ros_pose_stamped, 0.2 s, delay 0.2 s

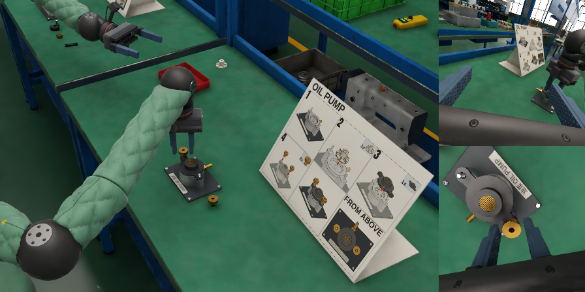R 816 -317 77, 0 0 -100, -94 35 0, 35. L 814 6 229, 65 -76 -7, -76 -65 5, 110. Camera 535 -1366 966, 27 73 -63, 94 -35 -1
right_pose: {position: {x: 0.8155, y: -0.3171, z: 0.0769}, orientation: {x: -0.570, y: 0.822, z: 0.001, w: 0.000}}
right_gripper: {position: 0.0346}
left_pose: {position: {x: 0.8141, y: 0.0062, z: 0.2291}, orientation: {x: 0.672, y: -0.291, z: 0.611, w: 0.302}}
left_gripper: {position: 0.1100}

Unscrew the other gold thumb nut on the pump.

right_pose: {position: {x: 0.8157, y: -0.3173, z: 0.0765}, orientation: {x: -0.571, y: 0.821, z: 0.001, w: 0.000}}
right_gripper: {position: 0.0042}
left_pose: {position: {x: 0.8141, y: 0.0061, z: 0.2291}, orientation: {x: 0.672, y: -0.291, z: 0.611, w: 0.302}}
